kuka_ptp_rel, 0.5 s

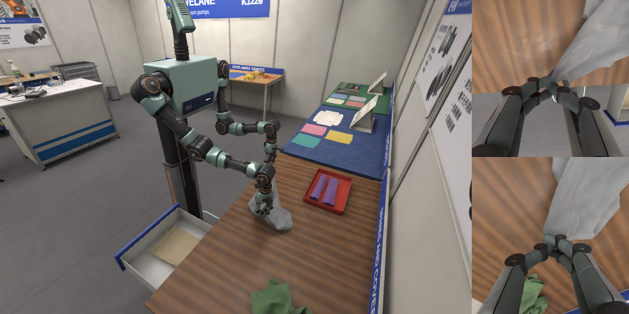R joints 31 -14 54 -11 -85 -52, 571 -109 945, 1 2 -100, 50 86 2, 0, tips 0 0 143, 12 -3 145, -12 -2 146. L joints 5 -7 103 -7 -108 82, 441 206 1001, 0 0 -100, -11 -99 0, 0, tips 0 6 144, 12 -6 146, -12 -5 145. Torso joints 934. Base. Camera 857 -748 1716, -47 69 -55, 83 56 -2

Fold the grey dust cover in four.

R: PTP_REL {A1 1.34, A2 0.02, A3 3.10, A4 1.08, A5 -1.33, A6 -2.01}
L: PTP_REL {A1 0.56, A2 1.84, A3 3.13, A4 5.07, A5 -0.89, A6 2.10}
